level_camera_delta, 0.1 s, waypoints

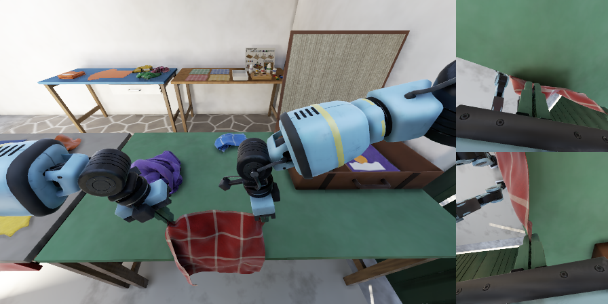R 103 422 203, 24 96 -12, 1 12 99, 2. L -170 423 200, 31 95 1, 91 -30 29, 3. Base. Head 0 41. Camera 1378, 0 66 75, 100 0 0

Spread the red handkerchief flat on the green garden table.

R500480480497501501498 L498481481504515481503 B500500500 E500505
